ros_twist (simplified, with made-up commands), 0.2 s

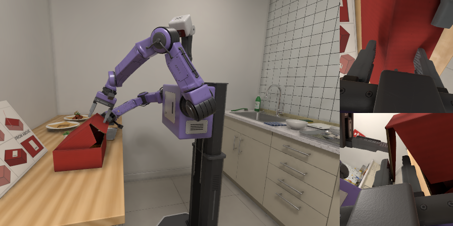R 455 -100 151, 7 100 6, 74 -1 -67, 20. L 487 -36 190, 41 0 -91, -91 1 -41, 63. Base. Camera 387 890 379, -28 -94 -18, -96 28 3

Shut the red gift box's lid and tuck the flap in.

right_twist: {linear: {x: -0.006, y: -0.070, z: -0.003}, angular: {x: 0.00, y: 0.00, z: 0.00}}
right_gripper: {position: 0.020}
left_twist: {linear: {x: 0.000, y: 0.000, z: 0.000}, angular: {x: 0.00, y: 0.00, z: 0.00}}
left_gripper: {position: 0.063}
cmd_vel: {linear: {x: 0.000, y: 0.000}, angular: {z: 0.00}}
